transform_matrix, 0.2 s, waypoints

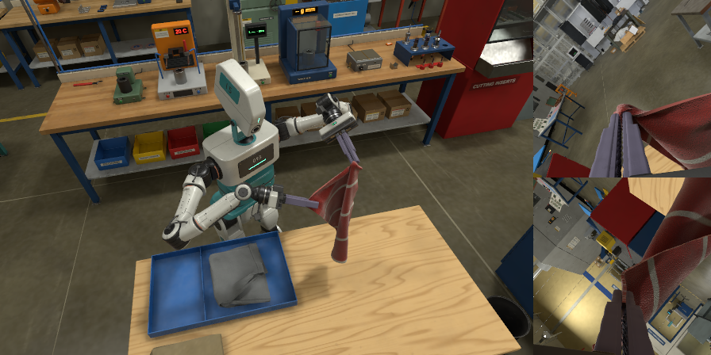R 544 -53 488, 74 65 -17, -63 57 -53, 3. L 578 93 630, 87 -38 -31, -49 -63 -60, 4. Base. Camera 1032 -651 1386, -56 44 -70, 65 76 -4
right matrix: 0.250 -0.627 0.737 0.544 -0.497 0.571 0.654 -0.053 -0.831 -0.530 -0.169 0.488; gripper: 0.003
left matrix: -0.030 -0.491 0.871 0.578 -0.674 -0.633 -0.380 0.093 0.738 -0.599 -0.312 0.630; gripper: 0.004
base: 0.000 0.000 0.000

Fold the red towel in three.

right matrix: 0.258 -0.598 0.759 0.539 -0.553 0.553 0.624 -0.061 -0.792 -0.580 -0.188 0.496; gripper: 0.000
left matrix: 0.017 -0.525 0.851 0.572 -0.601 -0.686 -0.411 0.096 0.799 -0.504 -0.327 0.629; gripper: 0.005
